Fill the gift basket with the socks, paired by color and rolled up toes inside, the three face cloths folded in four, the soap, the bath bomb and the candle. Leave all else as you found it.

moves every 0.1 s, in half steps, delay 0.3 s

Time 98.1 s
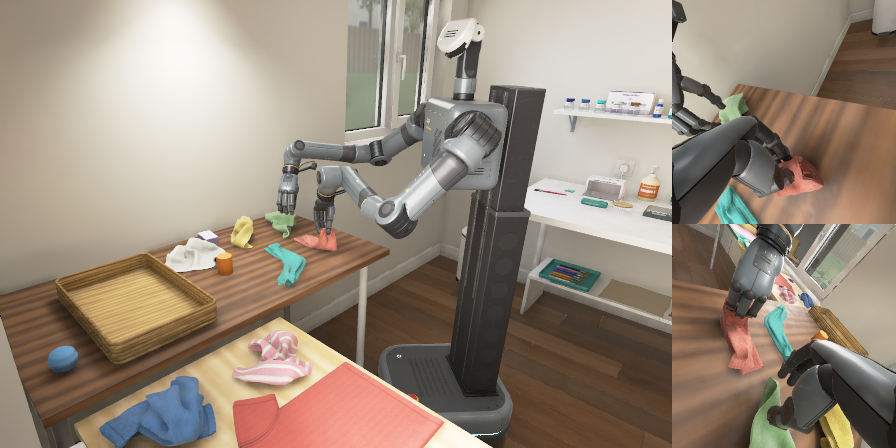C521 R457637642500600500484500401040t517518624i526576624m506575625r485575621e545588678 L494645603506597476528476407003t516463623i524444624m506443624r487449621e541599515

Lt502493498i500504499
hold
Lm500502500r500501500
L497500501499498497500t502491497i500505498m500503499
L491502507495490496500t503485495i499508497m500505498
L487502512491484496500t503481493i499510496
L484504513489482496500m500505498
L484504513490482494500
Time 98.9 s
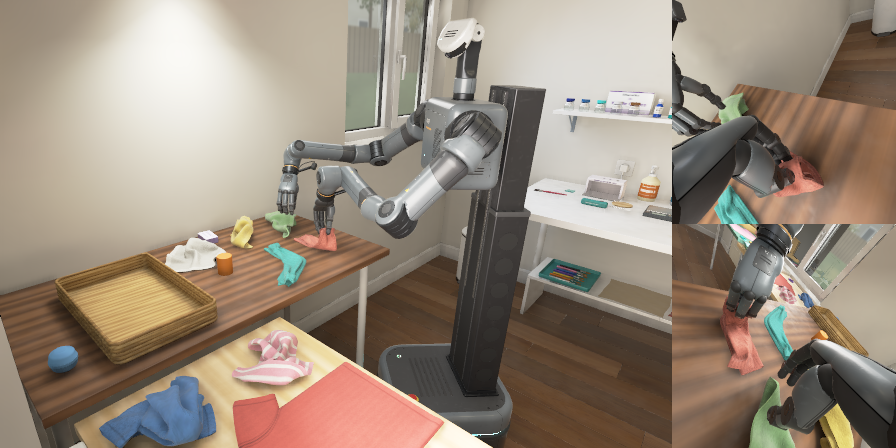C521 R457637642500600500484500401040t517518624i526576624m506575625r485575621e545588678 L494645603508597476529475408003t516464623i524445624m506443624r487449621e540599516

L487506512491484494500
L487506510491484496500
L487508510489484496500
L485508511488482493500
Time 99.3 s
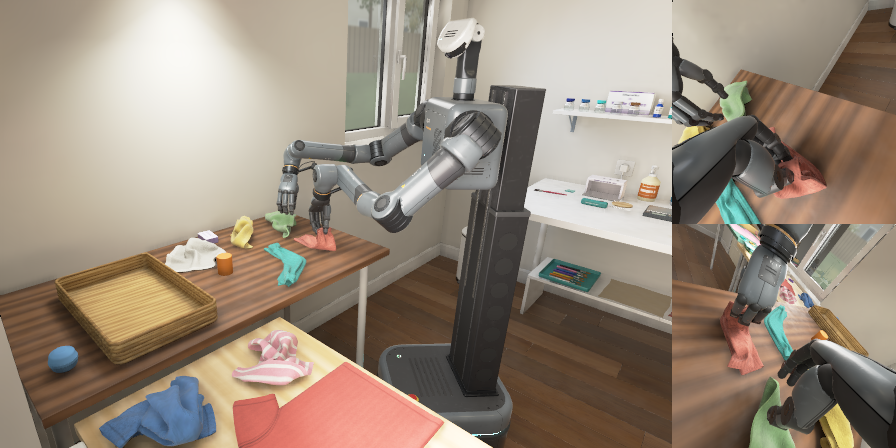C521 R457637642500600500484500401040t517518624i526576624m506575625r485575621e545588678 L491646606514594470539467414002t515463623i524445624m506444624r487449621e538597522

L484514513485478490500
L483518515481474488500e479464554
L484522513480476486500e475450559
L486522509481480484500e480446567
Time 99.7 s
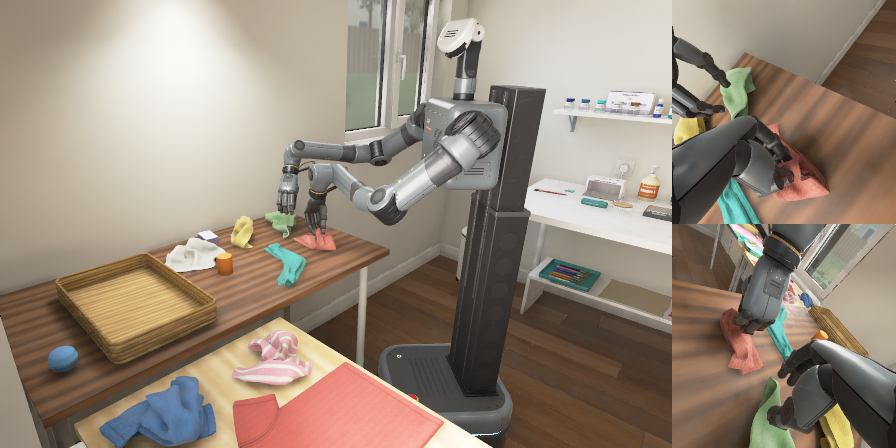C521 R457637642500600500484500401040t517518624i526576624m506575625r485575621e545588678 L488648608524590464549457424002t515463623i524445624m506444624r487449621e535593533

L491520507481484482500e491444578
L496514505484490485500e498452575
L497506501490496492500
hold
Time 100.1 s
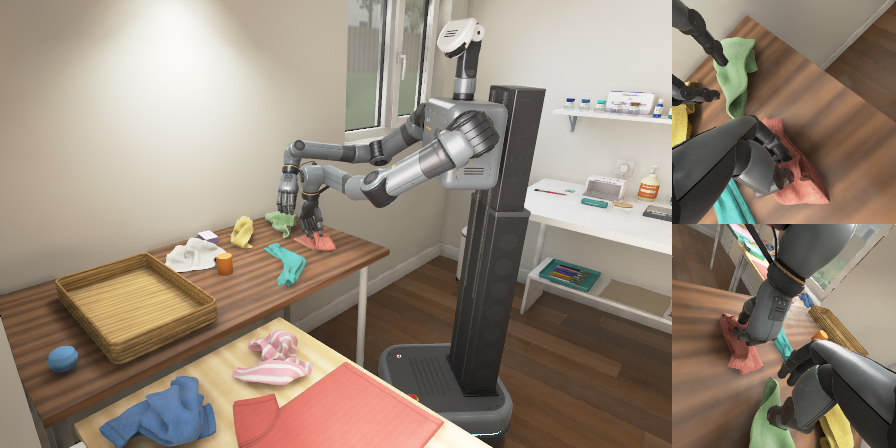C521 R457637642500600500484500401040t517518624i526576624m506575625r485575621e545588678 L486652610539582458554442439002t515463623i524445624m506444624r487449621e532585543

hold
hold
hold
hold
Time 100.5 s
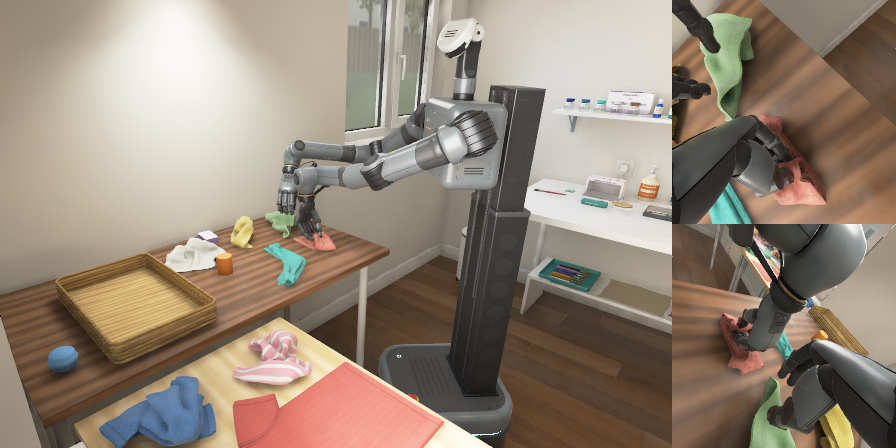C521 R457637642500600500484500401040t517518624i526576624m506575625r485575621e545588678 L485653611547575453552434446002t515463623i524445624m506444624r487449621e532578554

hold
hold
hold
hold
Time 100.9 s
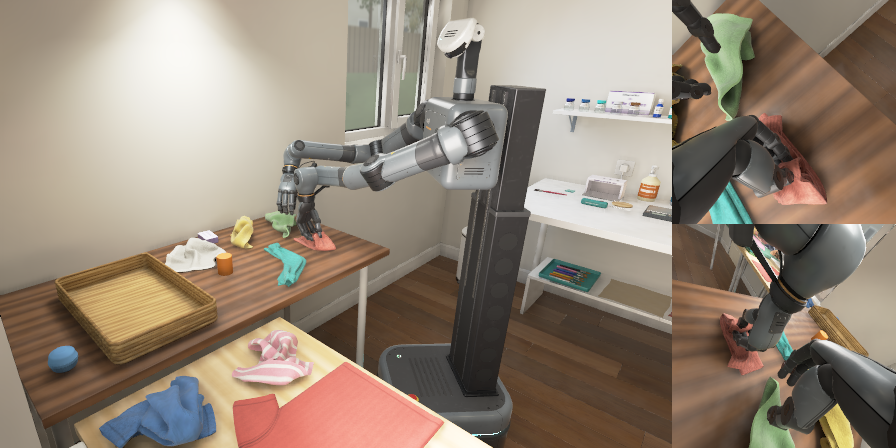C521 R457637642500600500484500401040t517518624i526576624m506575625r485575621e545588678 L485653610547575453552434446002t515463623i524445624m506444624r487449621e532578554

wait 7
L497502503510498513500t504483494e486516454
L493506506519498523500t503488496i500506498m500503499r500498500
L497508501524500527500t502499499i500497500m500497500r499492500e487532409
L498506499526500526500t502502500i500496500
L500504500526500526500t502509500i501490500m500492500r499491500
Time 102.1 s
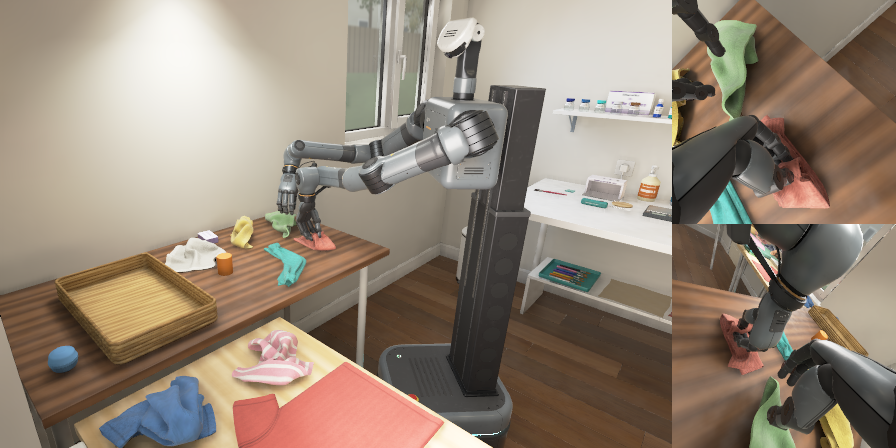C521 R457637642500600500484500401040t517518624i526576624m506575625r485575621e545588678 L484654611542580457556440443002t515463623i524445624m506444624r487449621e531579550

L499502504526500526500t501505501i500495500m500497500r500495500
L499500504526500526500t501510500i501492500m500493500r499492500
L498498499526498526500t501506500i500498500m500498500r500495500
L499498497526500526500t501508500i500496500m500495500r499494500
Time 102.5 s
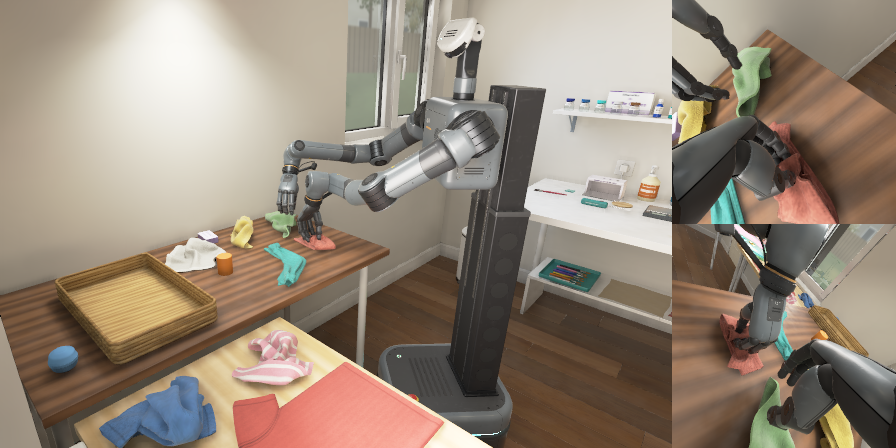C521 R457637642500600500484500401040t517518624i526576624m506575625r485575621e545588678 L483655612525593474566464434013t517468623i525438624m506438625r486440621e530586532

L501500498525500525500t500506500
L501500498516500515500m500498500
L500500500
Lt499500500
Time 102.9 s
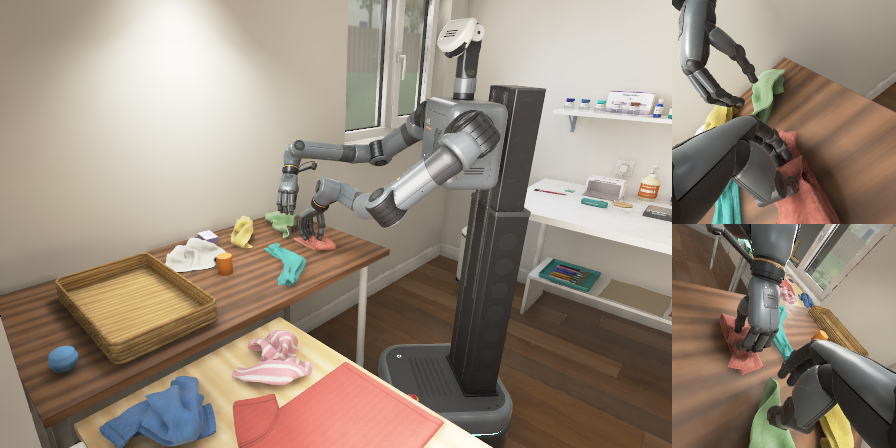C521 R457637642500600500484500401040t517518624i526576624m506575625r485575621e545588678 L483655613504600495570494429028t518477623i525433624m506432625r486432621e536594517

Lt500499500
Lt500498500
Lt500497500
L501496498504500506500
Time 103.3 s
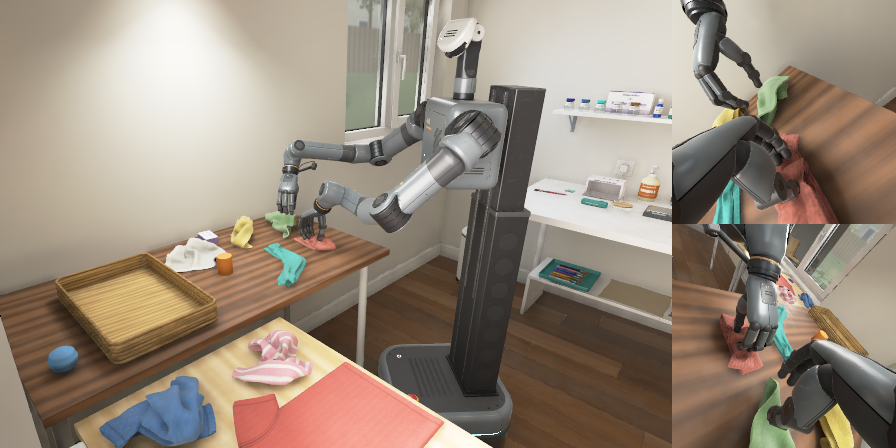C521 R457637642500600500484500401040t517518624i526576624m506575625r485575621e545588678 L483655613502600498570497429030t517479623i525432624m506432625r486432621e537595516

L501490498512500513500t500497500
L501484498517502517500t499500500i500498500m500498500r500498500
L501476498517506517500
L504470495518510516500t500504500i500495500m500495500r500495500
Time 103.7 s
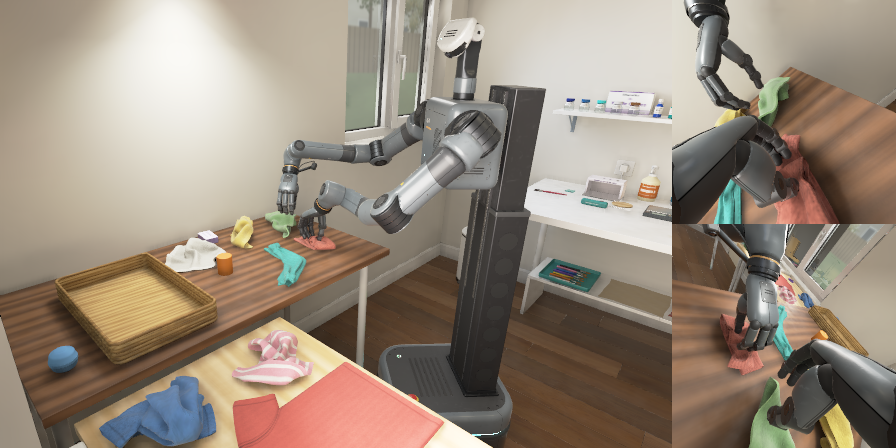C521 R457637642500600500484500401040t517518624i526576624m506575625r485575621e545588678 L482654613499600500570501429027t517476623i525432624m506432625r486432621e537595515

L511466489518512516500
L521464480516514513500t500505500i500495500m500495500r500495500e515496446
L529468471512516509500t500505500i500495500m500495500r500495500
L528480472507514505500
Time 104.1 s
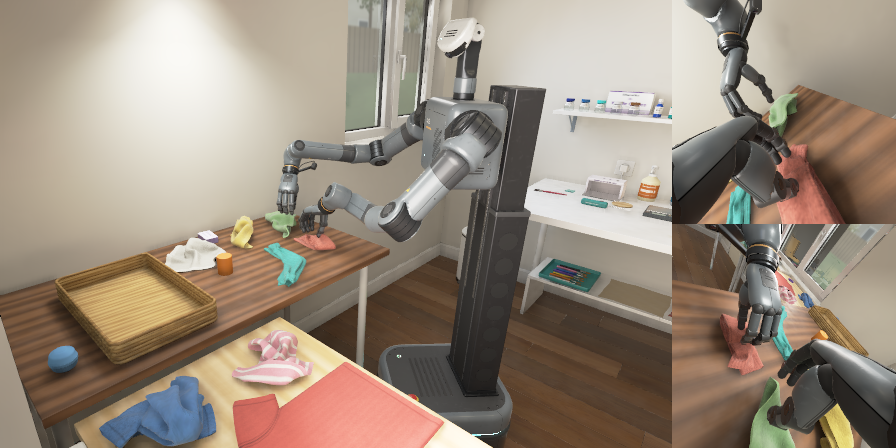C521 R457637642500600500484500401040t517518624i526576624m506575625r485575621e545588678 L483649613487598514565519427032t517477623i526429624m506428625r485428621e542598508

L516492487
hold
hold
hold
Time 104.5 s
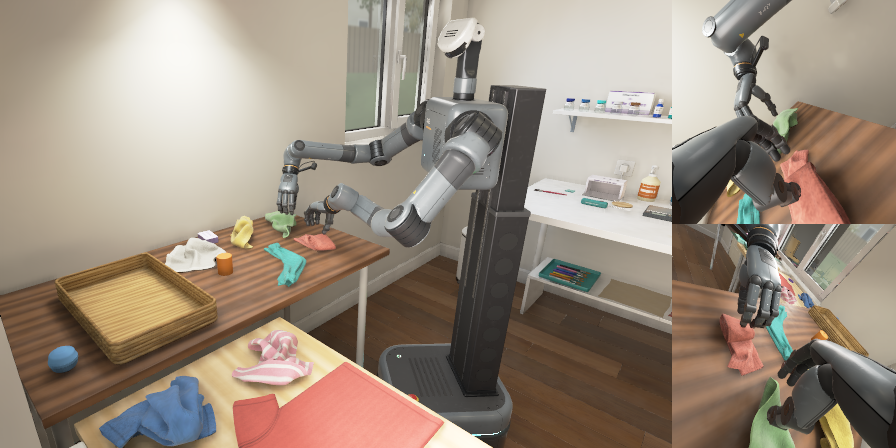C521 R457637641500600500484500401040t517518624i526576624m506575625r485575621e545588678 L488643608483596523556528422043t517483623i526423625m506423625r485423621e545597497

hold
hold
L494504504492496493500m500501500r500501500
L489508511484492487500i500501500
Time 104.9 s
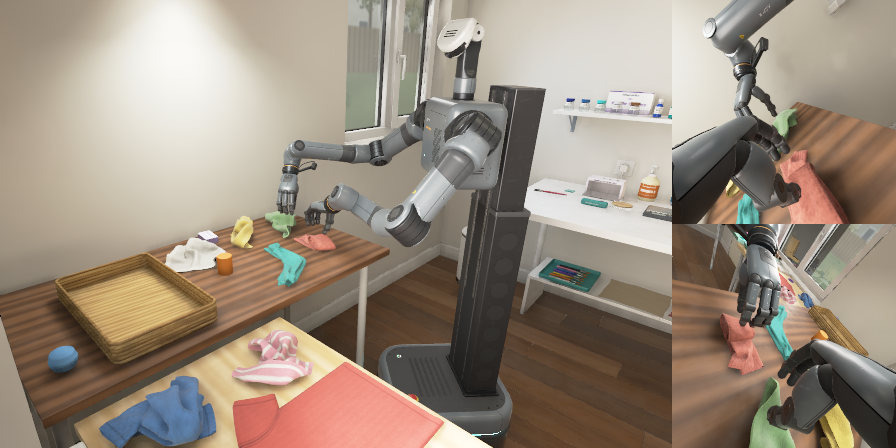C521 R457637642500600500484500401040t517518624i526576624m506575625r485575621e545588678 L488643608483596522556528422043t517483623i526423625m506423625r485423621e545597496

L486510514481490484500
L489510513481488482500i500500501
L489510511481488484500t500495500i500502500m500501500
L489510511482490484500t500498500i500501500r500501500
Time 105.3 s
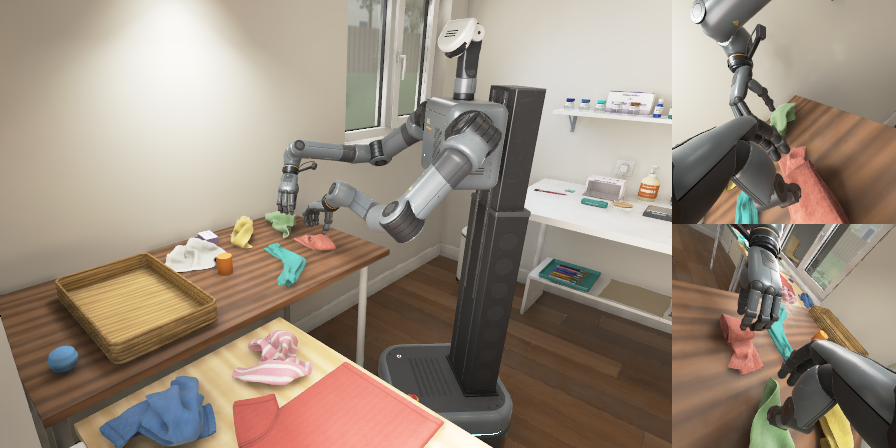C521 R457637642500600500484500401040t517518624i526576624m506575625r485575621e545588678 L487644609489598515561518423043t517483623i526423625m506423625r485423621e542595499

L487510512482490484500t500496500i500503500m500502500
L487512512482490484500t500499500m500502500r500502500
L492514510484494487500t500497500i500503500m500501500
L496518505487498489500t500499500m500502500r500503500
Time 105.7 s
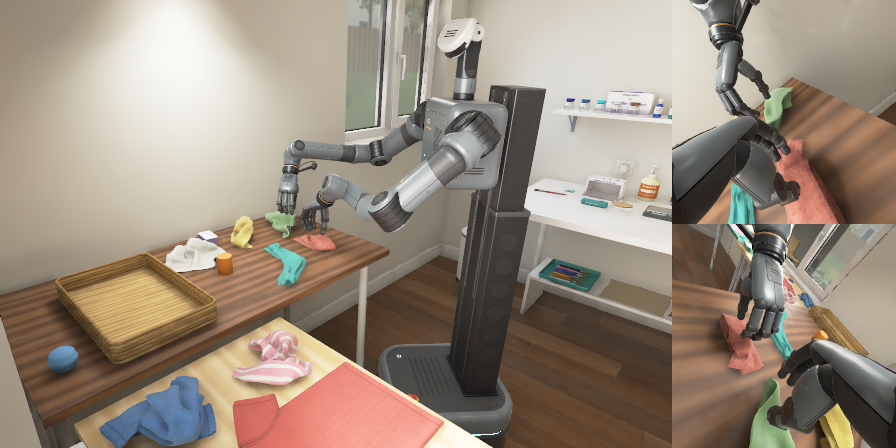C521 R457637642500600500484500401040t517518624i526576624m506575625r485575621e545588678 L484647611501600501568500427039t517481623i526425625m506424625r485424621e535592508

L497520501489500489500t500497500i500503500
L499518502491500490500t500499500m500503500r500503500
L499518502487500489500t500498500i500502500m500501500
L499518502488500487500t501492499i500505499m500502500r500502500
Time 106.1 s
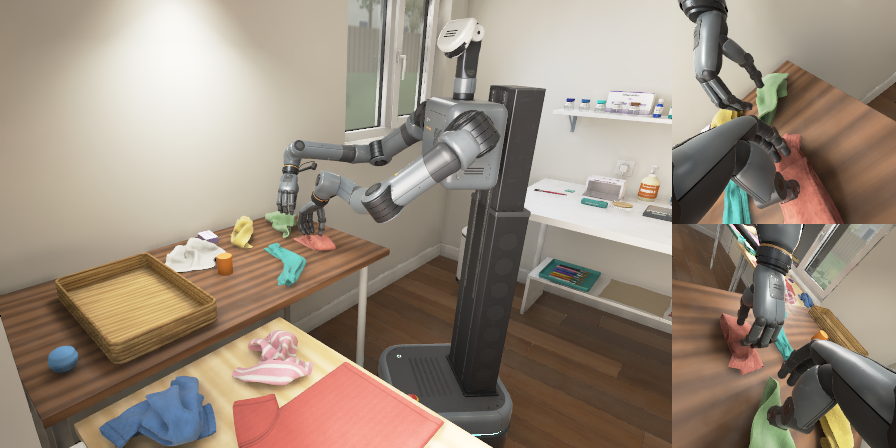C521 R457637642500600500484500401040t517518624i526576624m506575625r485575621e545588678 L483651612512599488570483431034t517478623i526428625m506427625r485427621e531589519

L499510502492500493500t500499500i500500499
L500504500497500497500t500501500i500499500
hold
hold
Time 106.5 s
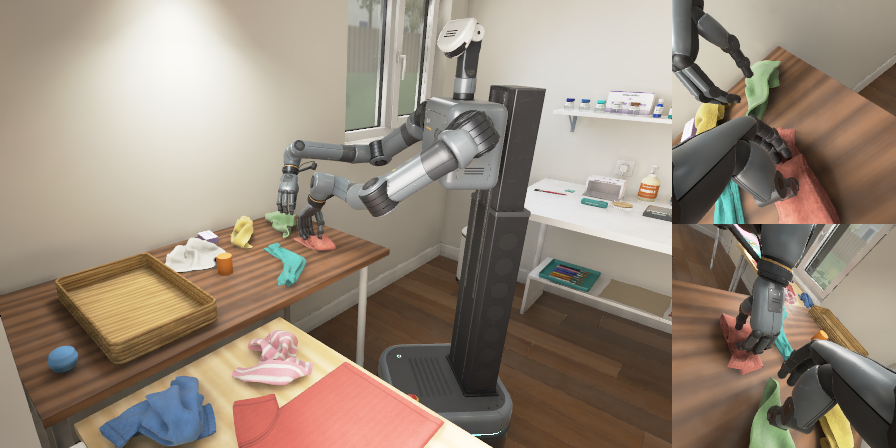C521 R457637642500600500484500401040t517518624i526576624m506575625r485575621e545588678 L483654612520596481568473432027t517474623i525432624m506429625r485429621e530587524

hold
L501502498499498502500t500498500i500503500m500503500r500504500
L501504496i500502500m500501500r501506500
L503504497495500496500t500492498i500505499m500502499
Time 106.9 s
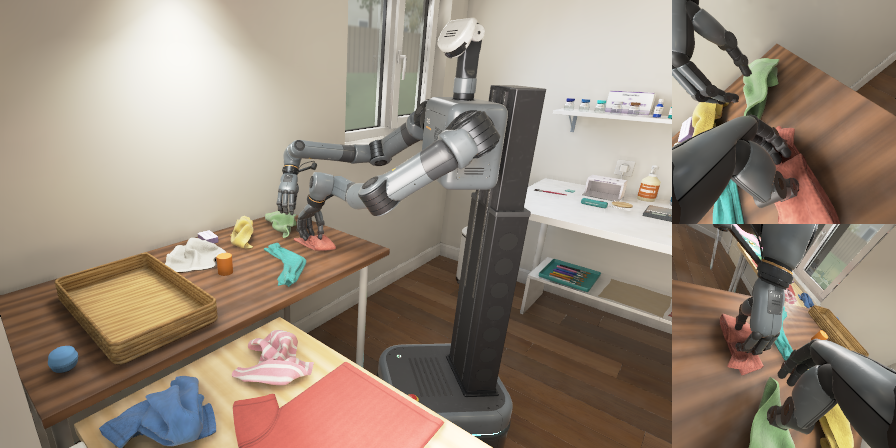C521 R457637642500600500484500401040t517518624i526576624m506575625r485575621e545588678 L483654612520596481568472432030t517476623i526430625m506429625r485429621e530587525

L503502499491500490500t500497500i500504500m500504500r500504500
L500502500488500487500t500497500i500504500r500506500
L499502502484500485500t500499501i500504500m500504500r501506500
L499502502481500482500t500498501i500505500m500505500r501506499
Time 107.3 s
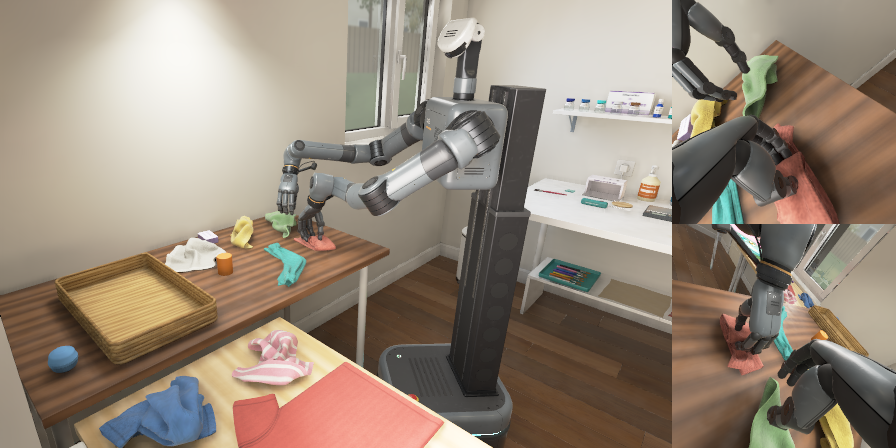C521 R457637641500600500484500401040t517518624i526576624m506575625r485575621e545588678 L484655612522595478568469434023t517472623i525433624m506432624r486435621e530587525

L499502502482500480500t500497500m500505500r501506499
L499504502480500479500t500496500i500504500m500504500r501506500e495462573
L499504502480500479500t500495500i500505500m500505500
L499500502485500488500i500505500m500505500r500505500
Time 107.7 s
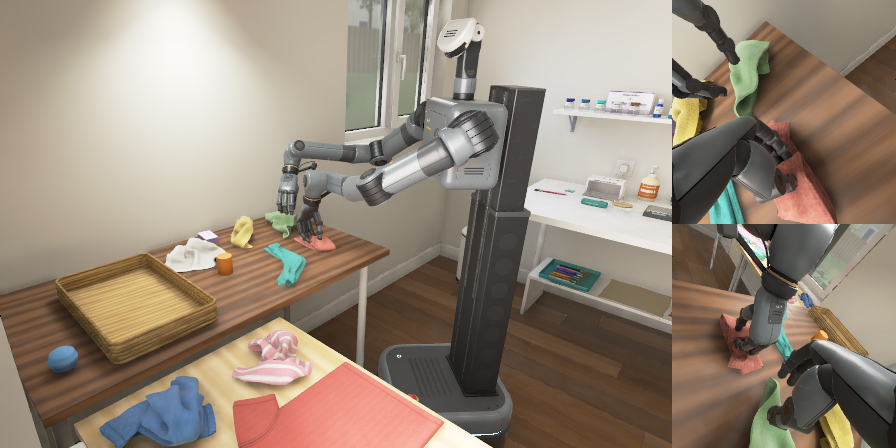C521 R457637642500600500484500401040t517518624i526576624m506575625r485575621e545588678 L484655612535587466562451439015t517470624i525439625m506438624r486443621e528582538

L502498501495500496500t500495500i500505500m500505500r501506500
Lt500495500i499505500m500505500
Lt500494500i499506500m500505500
Lt500493499i499507499m500506499
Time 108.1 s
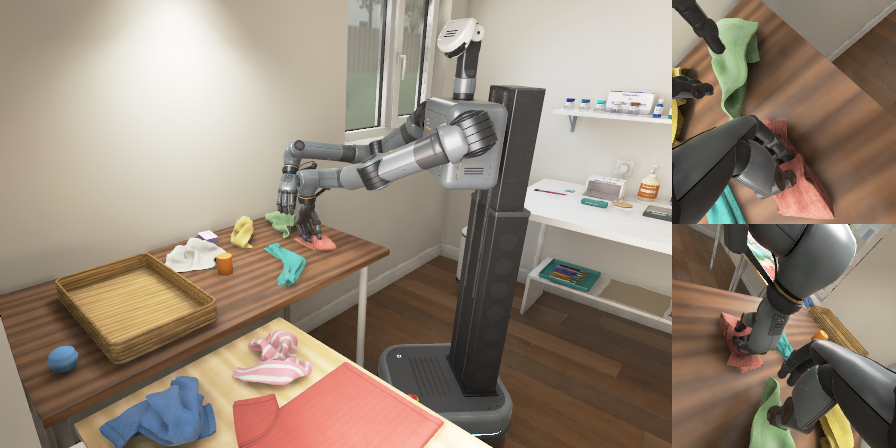C521 R457637642500600500484500401040t517518624i526576624m506575625r485575621e545588678 L484656612543579457557439445007t517466624i524443625m506443625r487448621e529577550

Lt500495499i499507498m500506499
Lt500493498i500505498m500502499
L500500500t501485496i499508497m500504498
Lt502478493i499511496m500505497
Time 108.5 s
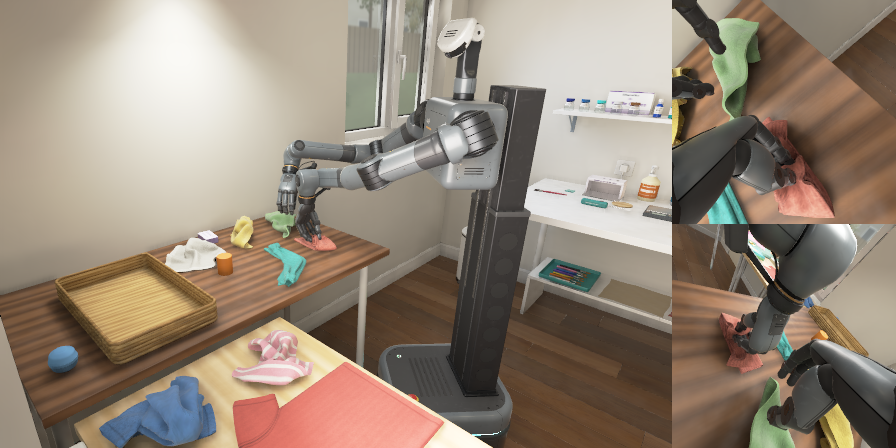C521 R457637642500600500484500401040t517518624i526576624m506575625r485575621e545588678 L484655611543579458557439445002t516466625i524447626m506447626r487452621e529577549

Lt503475491i499514495m500507496
hold
hold
hold
hold
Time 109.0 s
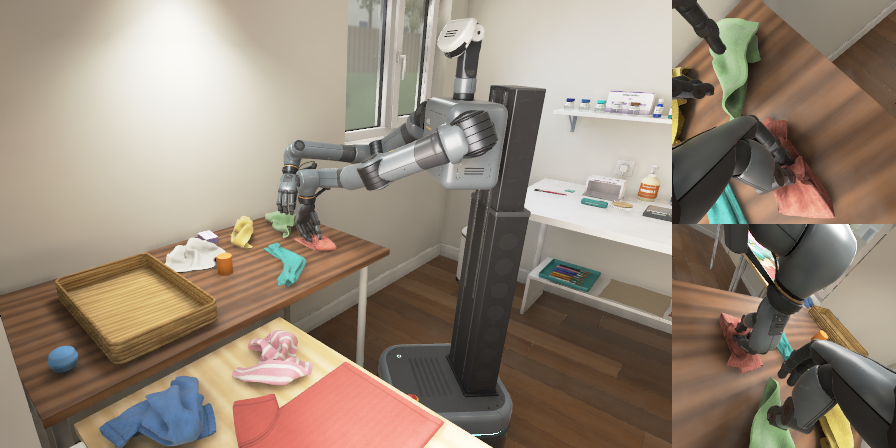C521 R457637642500600500484500401040t517518624i526576624m506575625r485575621e545588678 L484655611543580458557439445001t516465625i524447626m506447625r487452621e529577550

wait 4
L506494496502508501500e485490477
L512488492503516503500e475484456
L517490485505522504500e477492450
L519492484506526502500
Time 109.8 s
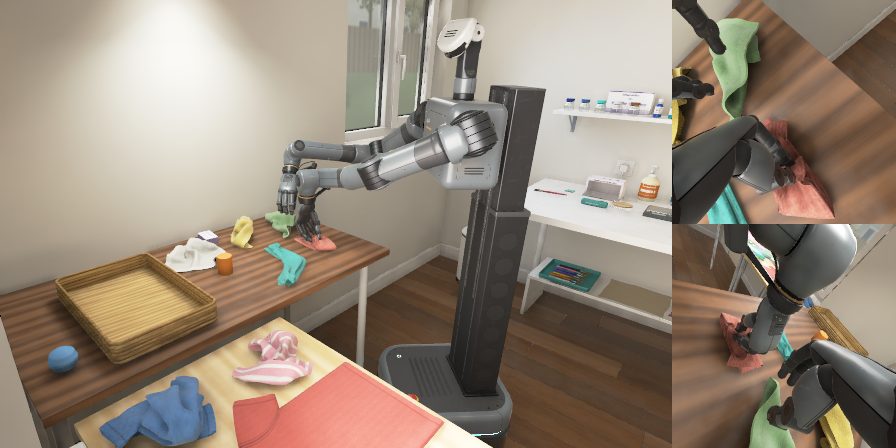C521 R457637642500600500484500401040t517518624i526576624m506575625r485575621e545588678 L484655611542580457556440443001t516465625i524448625m506447625r487452621e528576548

L519496484504528501500
L516496487503526503500
L510498491502516501500
hold
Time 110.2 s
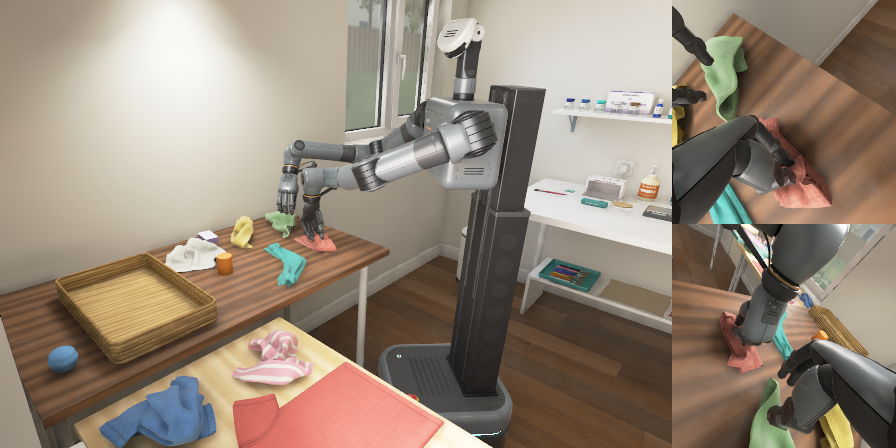C521 R457637642500600500484500401040t517518624i526576624m506575625r485575621e545588678 L487653608533582454547443433001t516465625i524448625m506447625r487452621e525575540

hold
hold
hold
hold
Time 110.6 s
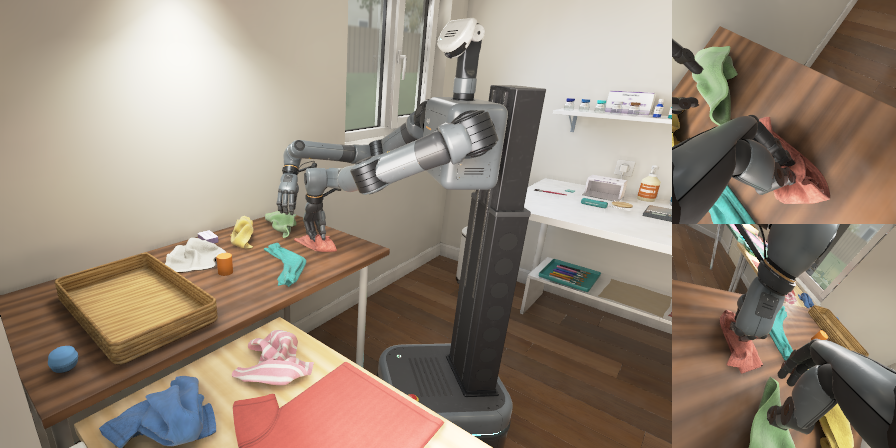C521 R457637642500600500484500401040t517518624i526576624m506575625r485575621e545588678 L489653607528583451541444428001t516465625i524448625m506447625r487452621e524575535

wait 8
L507498494500512500500
L514498486499524502500
L516500482499526502500
L514502482500524500500
L513504484501522498500
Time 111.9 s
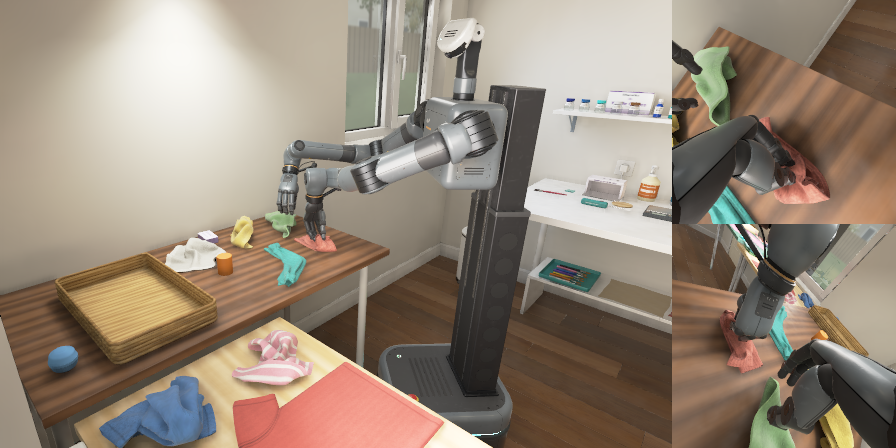C521 R457637642500600500484500401040t517518624i526576624m506575625r485575621e545588678 L489653607526583451539444427001t516465625i524448625m506447625r487452621e524575535

L508506484500518500500
L506504491498510499500
hold
L500500500500500500500
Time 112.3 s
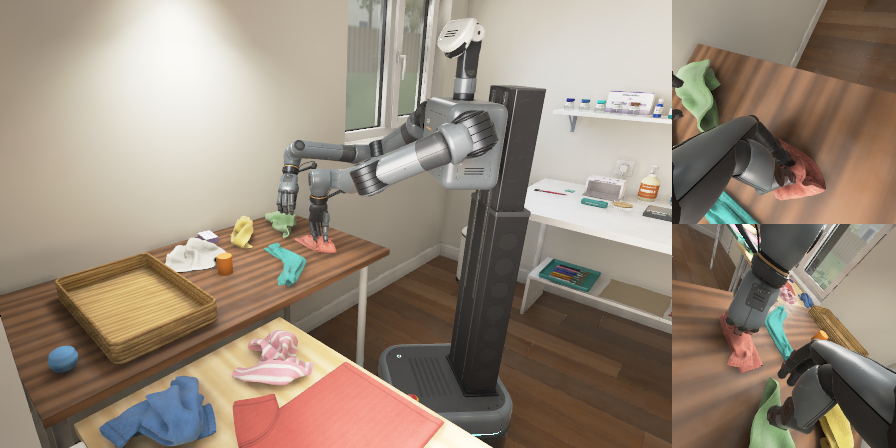C521 R457637642500600500484500401040t517518624i526576624m506575625r485575621e545588678 L492653603516583447525444421001t516465625i524448625m506447625r487452621e523575530

hold
hold
L498498499512500503500
L498496499524502505500t502481493i499510496m500505497r500499500
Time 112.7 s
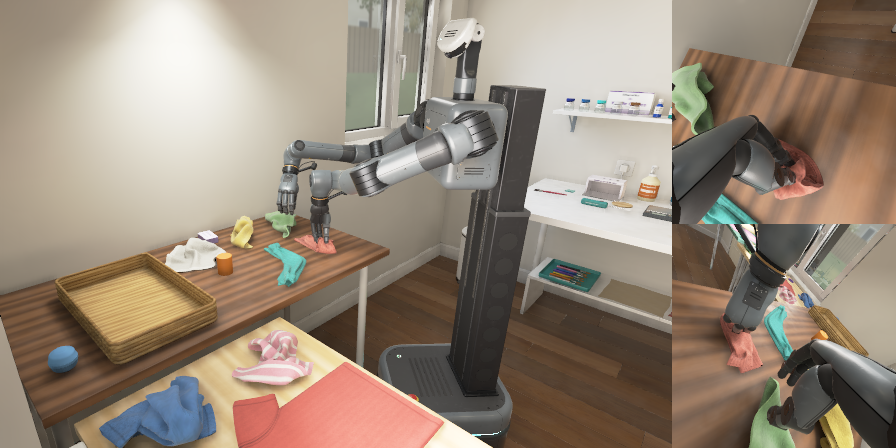C521 R457637642500600500484500401040t517518624i526576624m506575625r485575621e545588678 L492654602514583446521444420001t516465625i524448625m506447625r487452621e523575529

L499496497531500508500t501493497i500497500m500497499r499492500
L501498498535500509500t501496499i500498500m500499500r499493500e509514433
L500498500538500508500t501501499i501495499m500493500r499493499
L500498500538500508500t501497499i501492500m500499500r500497500
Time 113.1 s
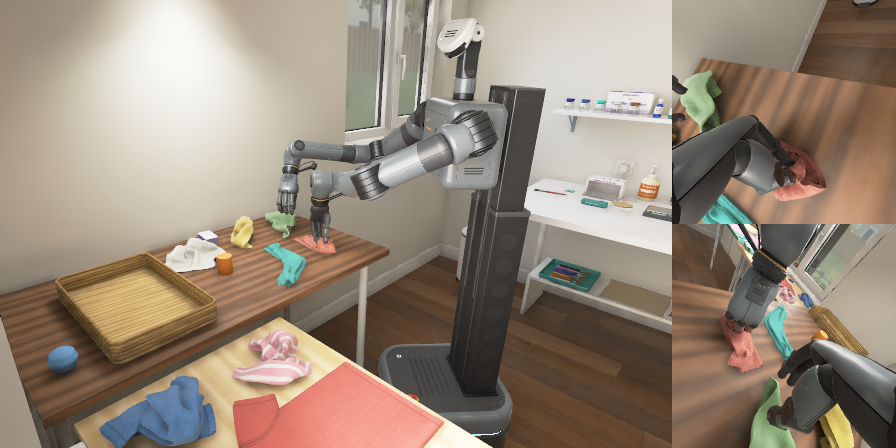C521 R457637642500600500484500401040t517518624i526576624m506575625r485575621e545588678 L492654602511590458523457413002t516465625i524448625m506446625r487450621e524577520

L500498500535500509500t501503499i501488497m500493499r499493500
L501496498535500509500t500500499i501492497m500499499r500497500
L501496498535500509500t500507499i501494499m500495500r499493500
L500496496537500510500t500504500i500499501
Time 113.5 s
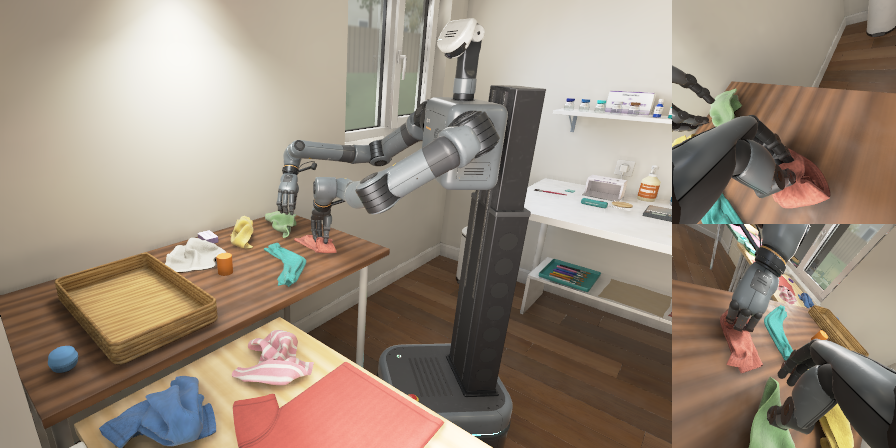C521 R457637642500600500484500401040t517518624i526576624m506575625r485575621e545588678 L492654603505598481525481405006t517465624i524442625m506442625r487443621e527580510

L500496496537500510500t500509500i500494502m500492500r499491500
L500496494533500509500t500507501m500493500r499493500
L501496496522500504500
hold
